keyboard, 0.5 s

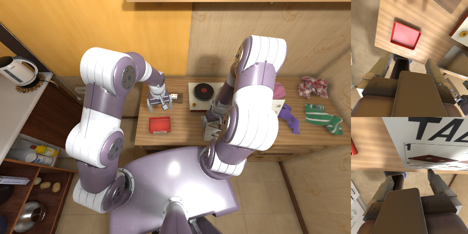R 209 703 339, 0 100 0, 97 0 23, 94. L -82 635 399, 0 100 0, 97 0 23, 94. Base. Camera 879, 0 88 47, 100 0 0

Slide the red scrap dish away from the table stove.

L> d8 f33 w2 e2 x60
